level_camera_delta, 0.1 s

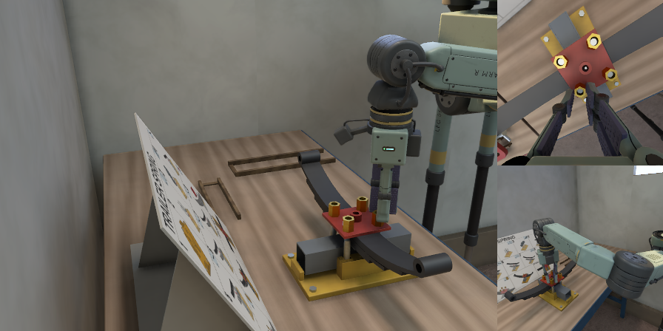R 214 381 707, 0 100 -1, 27 1 96, 21. Base. Camera 515, -1 39 92, 100 3 0

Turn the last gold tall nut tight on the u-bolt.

R500500500500500500511 B500500500
